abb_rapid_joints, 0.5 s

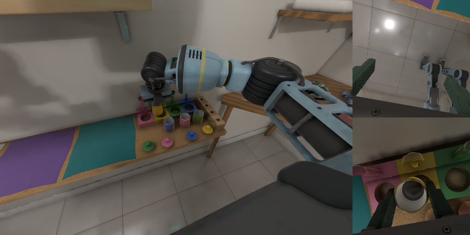R joints 127 21 -91 83 -106 81 -116, 650 -89 94, 35 0 -94, -2 -100 -1, 47. L joints 29 113 30 128 122 -94 46, 353 351 240, 0 0 -100, 0 -100 0, 110. Torso joints 288. Base. Head -20 46. Camera 225 -28 440, 65 -24 -72, -35 -94 0
T_ROB_R: MoveAbsJ [126.7,21.2,-90.7,82.8,-106.2,80.7,-115.8], vmax, fine, tool0;
T_ROB_R: g_MoveTo 47.0;
T_ROB_L: MoveAbsJ [29.1,112.6,29.9,127.7,122.3,-93.6,45.9], vmax, fine, tool0;
T_ROB_L: g_MoveTo 110.0;
Set_torso [288.4];
Set_base [0.0,0.0,0.0];
Set_head [-20.2,45.9];

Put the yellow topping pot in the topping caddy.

T_ROB_R: MoveAbsJ [125.8,23.3,-91.1,84.1,-106.9,79.8,-116.3], vmax, fine, tool0;
T_ROB_R: g_MoveTo 42.2;
Set_base [0.0,0.2,0.0];
